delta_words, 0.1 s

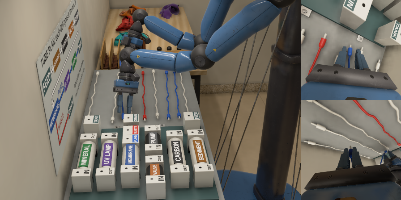R -138 734 1727, -34 87 -37, 73 0 -69, 13. L -129 805 1391, -10 85 -51, -95 -24 -21, 29. Base. Camera 848, -1 48 88, 100 3 0

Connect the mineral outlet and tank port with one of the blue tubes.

R right 0 close 13 L left 1 down 10 near 4 tipaway 0 B500500500
